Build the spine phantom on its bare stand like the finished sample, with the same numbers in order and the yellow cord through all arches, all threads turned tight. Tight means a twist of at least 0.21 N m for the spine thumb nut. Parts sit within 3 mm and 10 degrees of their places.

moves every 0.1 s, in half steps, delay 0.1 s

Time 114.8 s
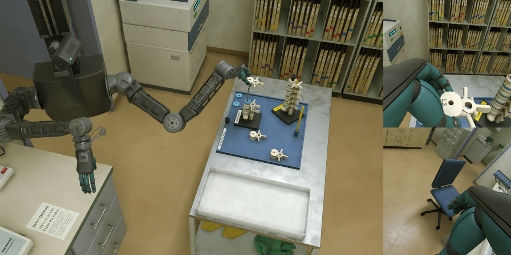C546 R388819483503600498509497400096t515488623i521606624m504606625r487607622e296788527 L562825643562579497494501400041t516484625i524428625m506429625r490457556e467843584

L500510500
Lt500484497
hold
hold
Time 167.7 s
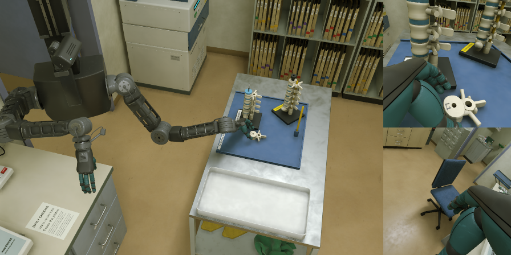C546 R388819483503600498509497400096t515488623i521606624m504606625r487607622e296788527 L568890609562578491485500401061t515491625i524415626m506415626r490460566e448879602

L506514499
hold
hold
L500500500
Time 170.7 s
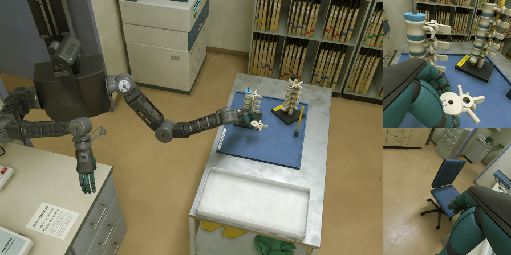C546 R388819483503600498509497400096t515488623i521606624m504606625r487607622e296788527 L569866610562578490484500401037t515481624i523429625m506429625r490458556e456871600

L493392529500506500500e535468504
L492394537500508500500e538466512
L491396545500508500500
L490400553500508500500
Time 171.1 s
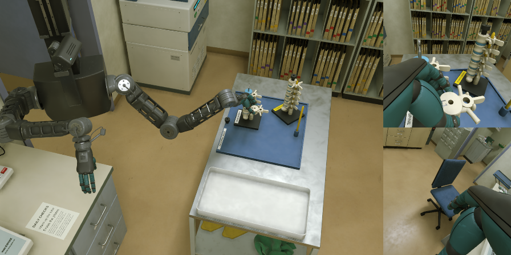C546 R388819483503600498509497400096t515488623i521606624m504606625r487607622e296788527 L567843617561578487480500402037t515481624i523429625m506429625r490457555e463864601

L491406561500510500500
L490414572500510498500
L491430583500510498500
L490450594500508500500e528472537
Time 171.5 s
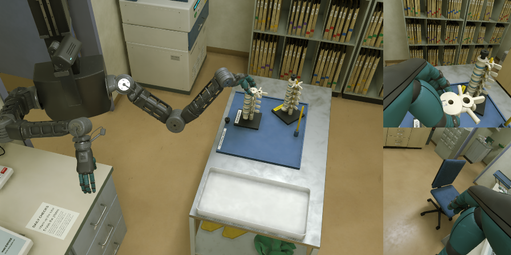C546 R388819483503600498509497400096t515488623i521606624m504606625r487607622e296788527 L565824630561577483473500404037t515481624i523429625m506429625r490457555e471856605

L490478594
L492498587500502500500
L493510565
L493512545
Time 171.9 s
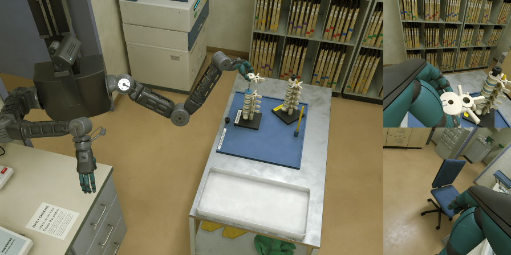C546 R388819483503600498509497400096t515488623i521606624m504606625r487607622e296788527 L563820647560578481470500405037t515481624i523429625m506429625r490457555e473853610

L496508523
hold
hold
hold
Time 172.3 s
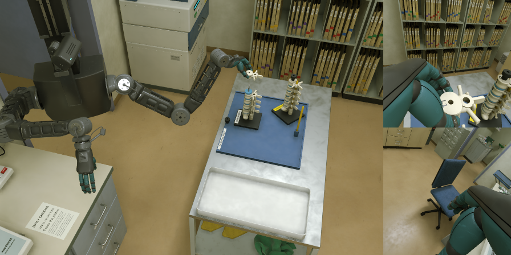C546 R388819483503600498509497400096t515488623i521606624m504606625r487607622e296788527 L562821653560578481470500405037t515481624i523429625m506429625r490457555e473854611

L500502486
L501504472500502502500
L500504460
L499504456502504502500
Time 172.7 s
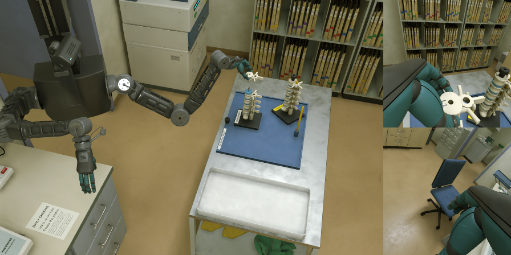C546 R388819483503600498509497400096t515488623i521606624m504606625r487607622e296788527 L562822650559578481469500405037t515481624i523429625m506429625r490457555e473854610

L500506464
L499508476500502502500e496508498
L501506488
L502506496
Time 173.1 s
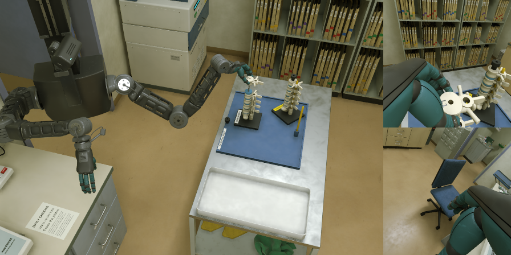C546 R388819483503600498509497400096t515488623i521606624m504606625r487607622e296788527 L562823643558579480467501405037t515481624i523429625m506429625r490457555e471856608

L500508500
L500510500
L500510500
L500508502
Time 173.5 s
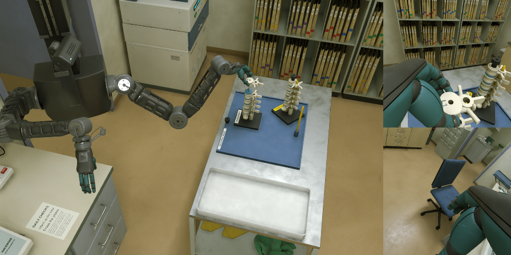C546 R388819483503600498509497400096t515488623i521606624m504606625r487607622e296788527 L562825643558579480467500406037t515481624i523429625m506429625r490457555e471857608

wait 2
L500500500
hold
L500502500
L500508500
L498518500
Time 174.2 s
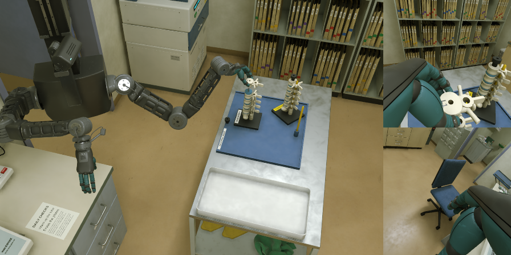C546 R388819483503600498509497400096t515488623i521606624m504606625r487607622e296788527 L562826643558579480467500406037t515481624i523429625m506429625r490457555e470858608

L498530498
L500540498
L500538500
L500530500
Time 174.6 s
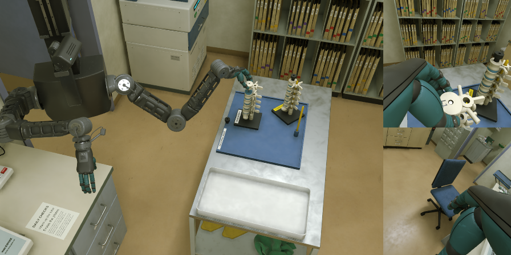C546 R388819483503600498509497400096t515488623i521606624m504606625r487607622e296788527 L562832643558579480467500406037t515481624i523429625m506429625r490457555e468861607

L500520500
L500514500
L500508500
hold
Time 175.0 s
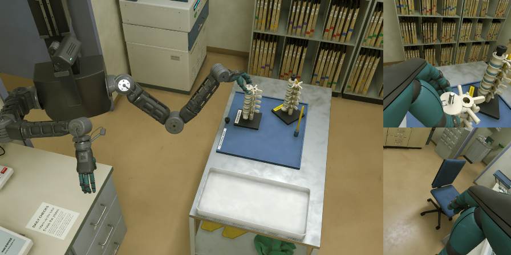C546 R388819483503600498509497400096t515488623i521606624m504606625r487607622e296788527 L562837643558579480467500406037t515481624i523429625m506429625r490457555e465864606

hold
Lt501488498i500506499m500506498
Lt500496500i500502500m500502500
Lt500501500i500499500m500499500
Lt500503500i499497500m500497500
Lt500505500i500495500m500495500
Lt500512500i500487500m500486500r500502505
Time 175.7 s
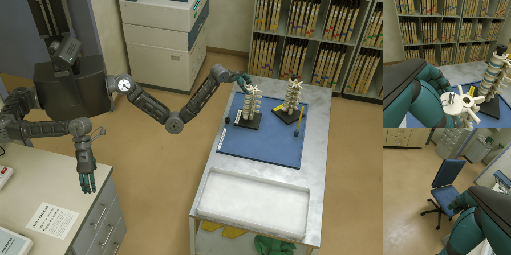C546 R388819483503600498509497400096t515488623i521606624m504606625r487607622e296788527 L562837643558579480467500406041t515483625i524427626m506427626r490457555e465864606

Lt500508500i500489500m500488500r500503506
Lt500504500m500493500r500503507
Lr500500506
hold
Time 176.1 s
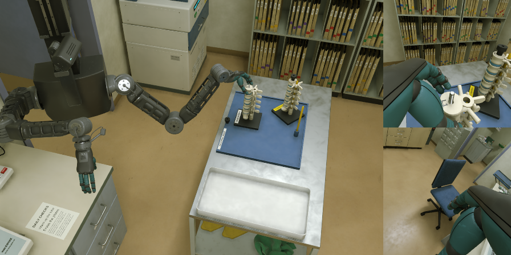C546 R388819483503600498509497400096t515488623i521606624m504606625r487607622e296788527 L562837643558579480467500406062t515492625i523415626m506415626r490461562e465864606

hold
L492494503r500500501
L483486506
L475480507500500498500
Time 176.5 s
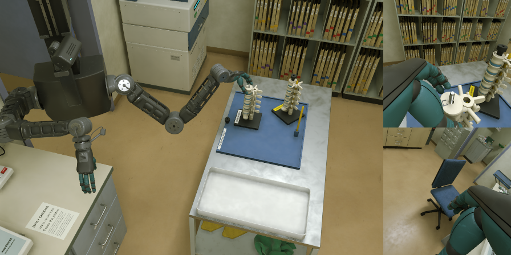C546 R388819483503600498509497400096t515488623i521606624m504606625r487607622e296788527 L562837643558579480467500406062t515492625i523415626m506415626r490459565e465864606

L472476503500500496500
L470466487497500494500e496502498
L472458469497500490500
L484458449496500486500
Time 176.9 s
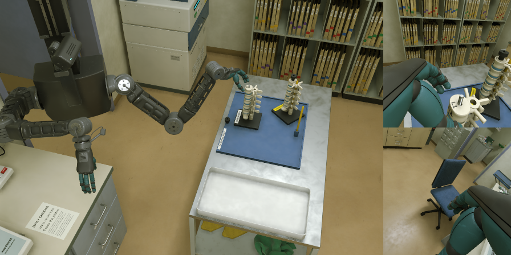C546 R388819483503600498509497400096t515488623i521606624m504606625r487607622e296788527 L555830642561576479467500405062t515492625i523415626m506415626r490460566e464864605

L501468436494500485500
L520482429494500483500
L538498429494500485500
L555516434494500485500e491506489
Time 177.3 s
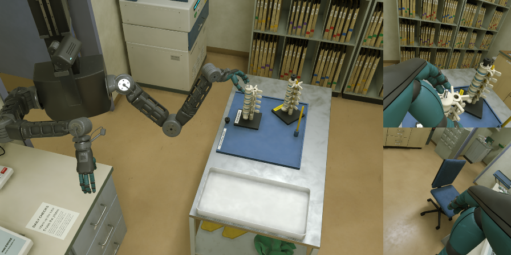C546 R388819483503600498509497400096t515488623i521606624m504606625r487607622e296788527 L556824630568569477467501405062t515492625i523415626m506415626r490460566e462865601

L563530437494502487500
L560534443
L551530450497500494500
L538522464
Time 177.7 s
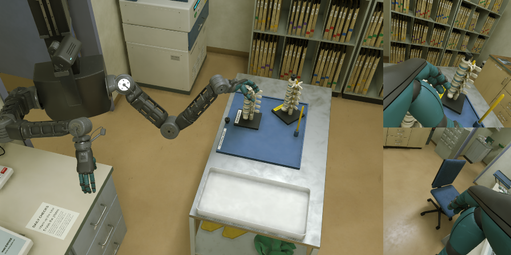C546 R388819483503600498509497400096t515488623i521606624m504606625r487607622e296788527 L569830615574562474467500406062t515492625i523415626m506415626r490460566e461865598

L525516475
L513508489
hold
hold
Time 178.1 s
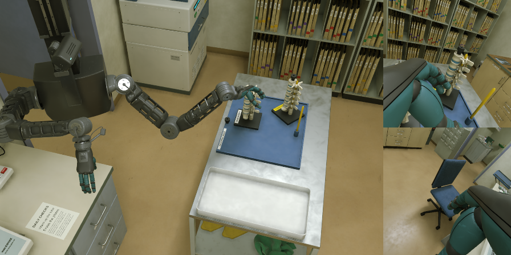C546 R388819483503600498509497400096t515488623i521606624m504606625r487607622e296788527 L574833611575561474467500406062t515492625i523415626m506415626r490460566e461864597

hold
B497502498
B489506491
B477512481
B465519471
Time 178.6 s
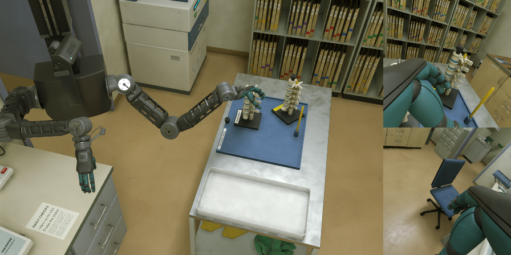C546 R386819484503600497507497400096t515488623i521606624m504606625r487607622e295788533 L575833609574561473466500406062t515492625i523415626m506415626r490460566e462864599

B455524462
B447525457
B442525453
B440524453
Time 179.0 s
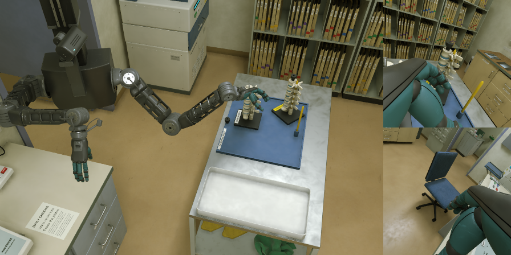C546 R378819499503600497497497400096t515488623i521606624m504606625r487607622e291788553 L578832605572561466457500410062t515492625i523415626m506415626r490460566e463864605

B442522454
B447518459
B455513465
B466508474
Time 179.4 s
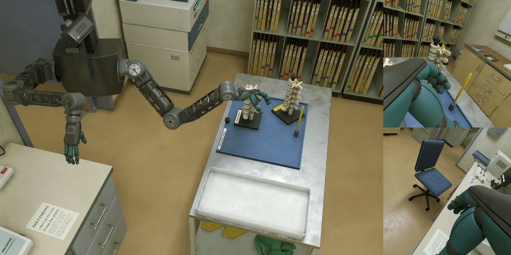C546 R365819524502600497483497402096t515488623i521606624m504606625r487607622e287788593 L578833600566561456444501417062t515492625i523415626m506415626r490460566e465864616

B479504484
B492502493
hold
hold
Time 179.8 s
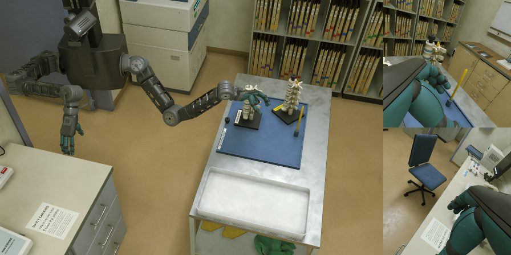C546 R360819531502600497479497402096t515488623i521606624m504606625r487607622e286788600 L576833598564561453441500420062t515492625i523415626m506415626r490460566e464864619

hold
hold
hold
hold
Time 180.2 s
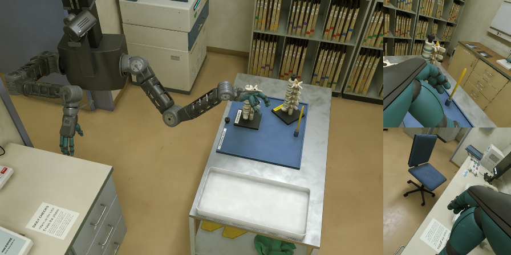C546 R360819531502600497479497402096t515488623i521606624m504606625r487607622e286788600 L576833598564561453441500419062t515492625i523415626m506415626r490460566e464864618

hold
hold
Li500499500m500501499
Lt500505500i498493500m499515494
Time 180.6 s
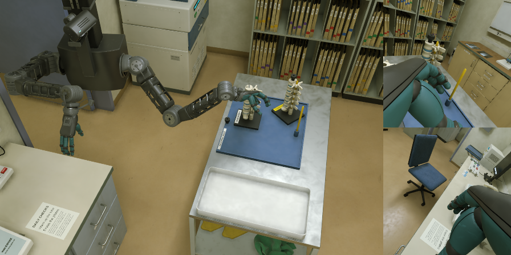C546 R360819531502600497479497402096t515488623i521606624m504606625r487607622e286788600 L576833598564561453441500419062t515492625i523415626m506415626r490460566e464864618

Lt500513500i495486500m499534477
Lt500518499i494484499m500537460
Lt500515498i494487498m500524458
Lm500507476
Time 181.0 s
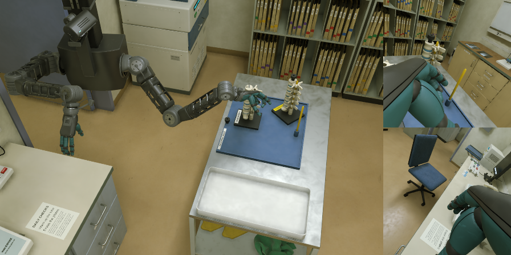C546 R360819531502600497479497402096t515488623i521606624m504606625r487607622e286788600 L576833598564561453441500419067t515507624i518398625m505453593r490460566e464864618

Lm501502491
Lm501500496
Lt500499500i500501500
L511502504t500489501i500512501m500500498
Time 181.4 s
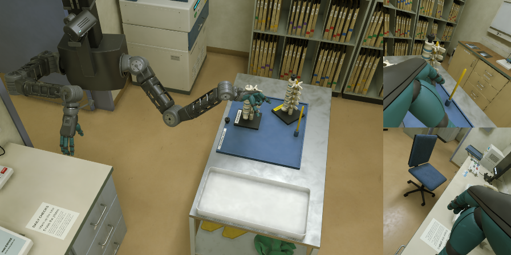C546 R360819531502600497479497402096t515488623i521606624m504606625r487607622e286788600 L576833598564561453441500419071t515512623i515396624m506456576r490460566e464864618

L527504512499500498500t500485501i500512501
L547504523498498496500t500485501i500510500
L563506529496498495500t500487500i500510499
L572506534495496493500t500487500i500511500
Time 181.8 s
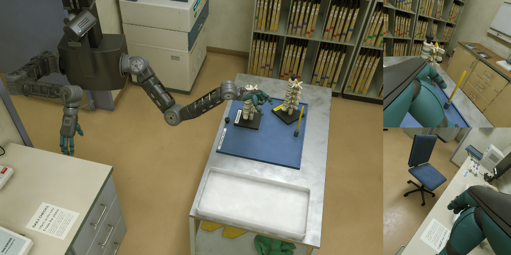C546 R360819531502600497479497402096t515488623i521606624m504606625r487607622e286788600 L583833601565560453441501419048t515496624i516410626m506457575r490460566e468862620

L574508535495496493500t500487500i500512500
L574508535497498493500t500489500i500512500
L574508535497498493500t500491500i500510500
L574508535496496495500t500499500i500503500m500500499
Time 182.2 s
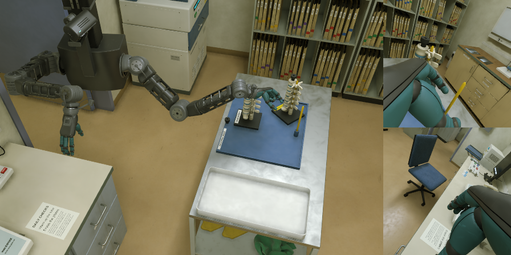C546 R360819531502600497479497402096t515488623i521606624m504606625r487607622e286788600 L599835609569555453443501418026t515481625i516425625m506457575r490460566e476856625

L574508535496496495500t500493499i500508499m500500497r500500498
L572510530497498493500t500501500i500502500m500499500r500500501
L569516522498498494500t500495499i500507499m500500499r500500499
L558520508498498496500t500501500i500499500m500500502r500500501
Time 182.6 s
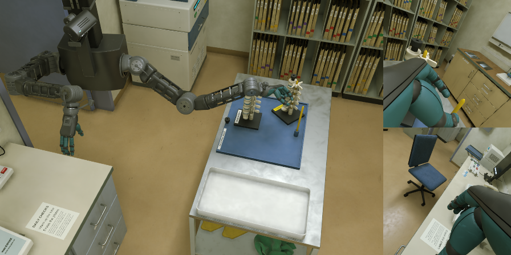C546 R360819531502600497479497402096t515488623i521606624m504606625r487607622e286788600 L615837615572551453444501417019t515477624i516431625m506456573r490460565e485848631

L547524493t500499500
L534526483i499497501m500500501
L528524484
L524520485
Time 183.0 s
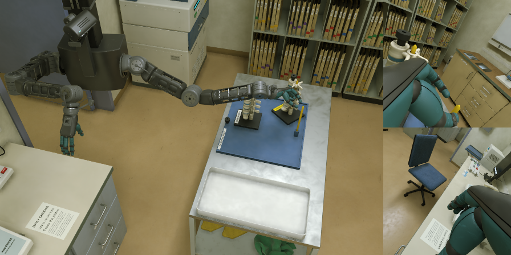C546 R360819531502600497479497402096t515488623i521606624m504606625r487607622e286788600 L625842614573550453445501416019t515476624i515430626m506456574r490460566e490839635

L519514488
L512508493
hold
L500502500
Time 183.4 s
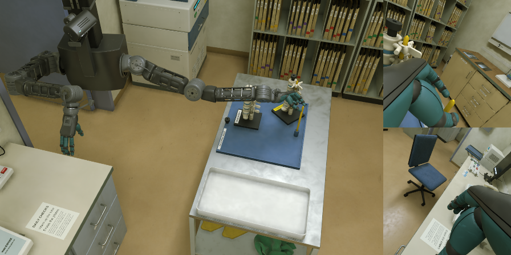C546 R360819531502600497479497402096t515488623i521606624m504606625r487607622e286788600 L628844612573550453445501416019t515476624i515429626m506457574r490460566e492833637

hold
Lt500499500i500503499
Lt500495500i500507499
Li500506500
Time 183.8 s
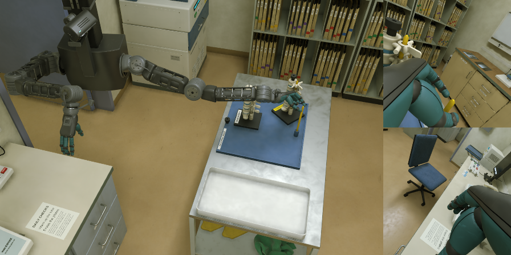C546 R360819531502600497479497402096t515488623i521606624m504606625r487607622e286788600 L628844612573550453445501416017t515476624i515431625m506457574r490460566e492834637

Li500504500
Lt500497500i501505500
Lt500497500i501505500
Lt499496500i500505500
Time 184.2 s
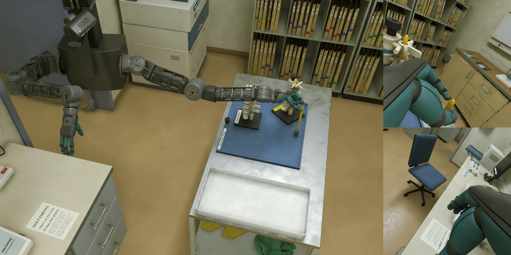C546 R360819531502600497479497402096t515488623i521606624m504606625r487607622e286788600 L628844612573550453445501416010t515471624i515436625m506457574r490460566e492834637

Lt499496500i500505500
Lt499496500i500505500
Lt500496500i500505500
Lt501496500i501505500
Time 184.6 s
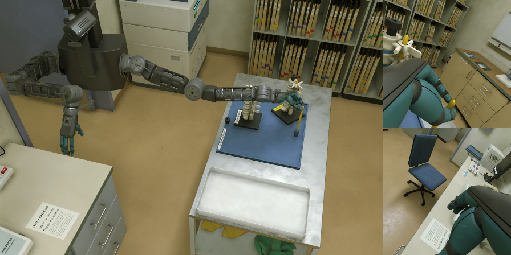C546 R360819531502600497479497402096t515488623i521606624m504606625r487607622e286788600 L628844612573550453445501416002t515466624i516443626m506457574r490460566e492834637

Lt500499499i500503499
Lt501494498i501507497m500500499r500500499
Lt501488496i502512495m500500497r500500497
Lt501485495i502513494
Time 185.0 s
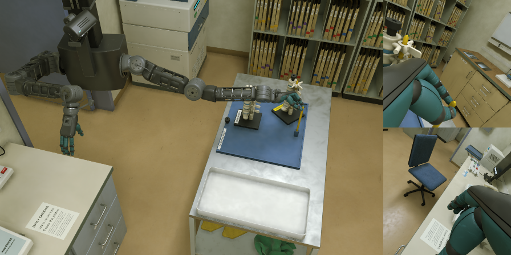C546 R360819531502600497479497402096t515488623i521606624m504606625r487607622e286788600 L628844612573550453445501416000t515466624i516445626m506456574r490460566e492834637

Li502513495m500500497r500500497
Lm500500497r500500497
Lm500500497
Lt502487496m500500497r500500497
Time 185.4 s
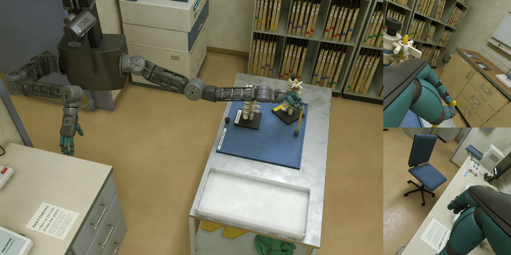C546 R360819531502600497479497402096t515488623i521606624m504606625r487607622e286788600 L628844612573550453445501416000t515465624i516446625m506456570r490460562e492834637

hold
Lm500500497r500499497
hold
L499500498m500500497r500499498
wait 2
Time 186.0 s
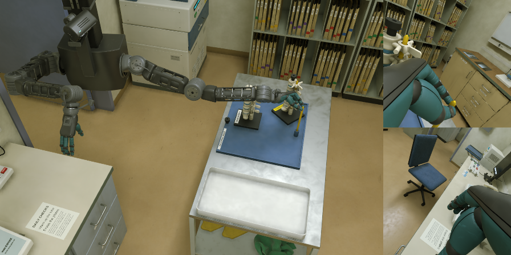C546 R360819531502600497479497402096t515488623i521606624m504606625r487607622e286788600 L628844611573550453445501416000t515465624i516446625m506456565r490458557e492834636

Lm500499498r500499499
hold
L500496500
L500482500
L500466500
L500454500
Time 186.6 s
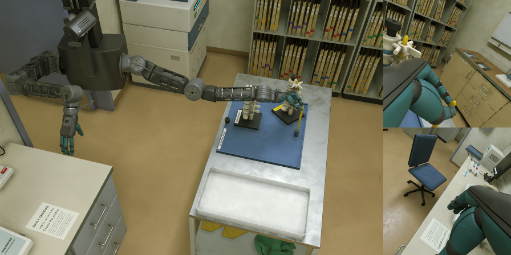C546 R360819531502600497479497402096t515488623i521606624m504606625r487607622e286788600 L628842611573550453445501416000t515465624i516446625m507455563r490457556e492833636

L500450500
L500452500
L495460498501502502500
L484474494503506503500
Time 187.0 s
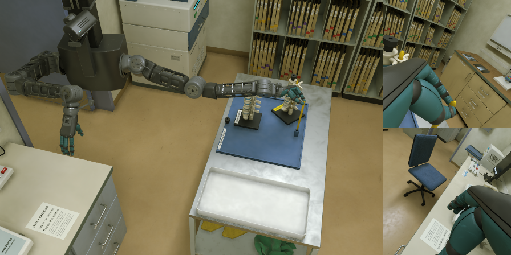C546 R360819531502600497479497402096t515488623i521606624m504606625r487607622e286788600 L628832611573550453445501416000t515465624i516446625m507455563r490457556e493829635

L472486490507510506500
L456496484511516510500
L446498482512520512500
L439498481515522513500
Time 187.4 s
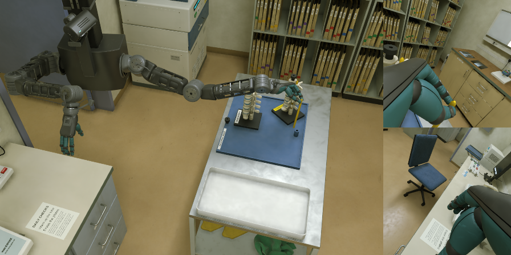C546 R360819531502600497479497402096t515488623i521606624m504606625r487607622e286788600 L620830609565557450438503422000t515465624i516446625m507455563r490457556e489837630

L437498480515524515500e479536483
L436496478515524515500
L436496478515524515500
L435496476515524515500
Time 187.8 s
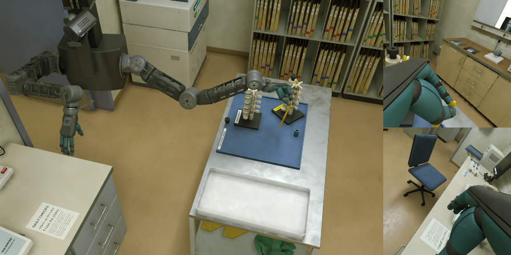C546 R360819531502600497479497402096t515488623i521606624m504606625r487607622e286788600 L608830605552567447427503432000t515465624i516446625m507455563r490457556e485842627

L437496475515524515500
L443496479515522513500
L449498483514518511500
L461498486510514509500
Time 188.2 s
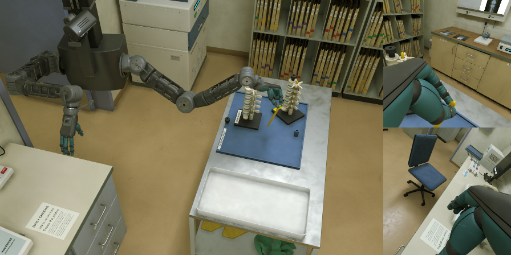C546 R360819531502600497479497402096t515488623i521606624m504606625r487607622e286788600 L593829600534578448415502447000t515465624i516446625m507455563r490457556e482846624

L474498490507510506500
hold
L497500499501502502500
hold
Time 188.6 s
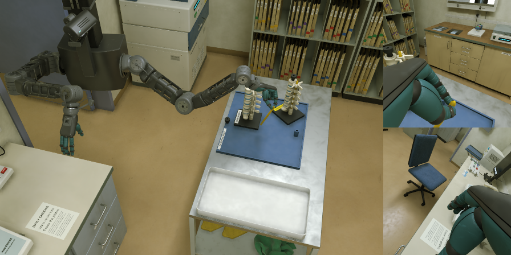C546 R360819531502600497479497402096t515488623i521606624m504606625r487607622e286788600 L588829598529582450412501452000t515465624i516446625m507455563r490457556e481847623

L500500500
L498500496
L492502486500506500500
L484506474500512500500
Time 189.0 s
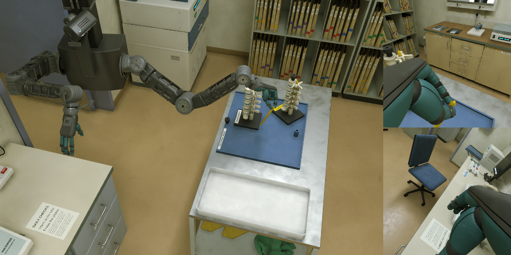C546 R360819531502600497479497402096t515488623i521606624m504606625r487607622e286788600 L587829597528582450412501452000t515465624i516446625m507455563r490457556e481847623

L473510459500520500500
L465512445500526500500
L459514437498530501500
L459514435498530501500
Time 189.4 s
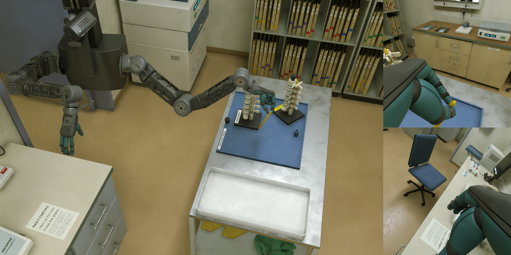C546 R360819531502600497479497402096t515488623i521606624m504606625r487607622e286788600 L581832588520582446406501467000t515465624i516446625m507455563r490457556e477849620

L460514434500530500500
L460512434500530500500
L460514434500532500500
L458514433500532500500
